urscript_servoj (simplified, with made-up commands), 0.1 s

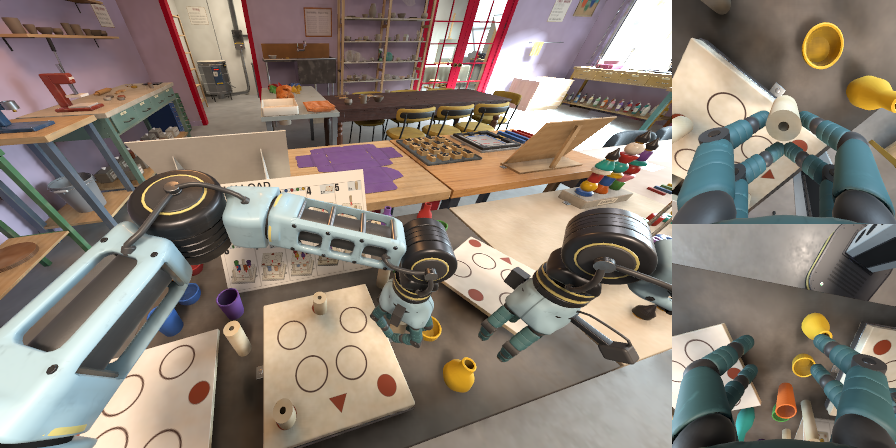R joints 102 81 -93 133 -83 95 113, 347 -281 151, 0 0 -100, -50 87 0, 61, tips 19 -39 131, 19 39 131, -19 38 131, -19 -39 131. L joints 102 0 -99 94 -79 80 -29, 361 -93 112, 1 0 -100, -51 -86 -1, 26, tips 19 21 131, 19 -21 131, -19 -6 126, -19 6 126. Torso joints 620. Base. Camera 138 6 551, 77 7 -63, 9 -100 0
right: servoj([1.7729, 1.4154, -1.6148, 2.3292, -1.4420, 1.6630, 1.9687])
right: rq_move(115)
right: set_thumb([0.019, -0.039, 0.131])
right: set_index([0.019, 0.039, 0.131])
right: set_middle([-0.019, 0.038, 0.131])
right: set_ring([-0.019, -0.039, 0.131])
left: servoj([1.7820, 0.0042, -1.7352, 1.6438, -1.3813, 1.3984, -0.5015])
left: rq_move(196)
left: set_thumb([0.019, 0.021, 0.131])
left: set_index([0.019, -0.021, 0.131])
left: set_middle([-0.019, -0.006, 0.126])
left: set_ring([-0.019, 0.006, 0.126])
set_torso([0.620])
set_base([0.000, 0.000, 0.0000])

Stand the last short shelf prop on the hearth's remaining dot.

right: servoj([1.7732, 1.4150, -1.6146, 2.3292, -1.4423, 1.6640, 1.9691])
right: set_middle([-0.019, 0.039, 0.131])
left: servoj([1.8193, 0.0522, -1.7212, 1.9083, -1.3767, 1.3702, -0.2903])
left: rq_move(229)
left: set_thumb([0.019, 0.006, 0.126])
left: set_index([0.019, 0.002, 0.122])
left: set_middle([-0.019, 0.000, 0.124])
left: set_ring([-0.019, 0.001, 0.123])
set_base([0.000, 0.000, 0.0001])
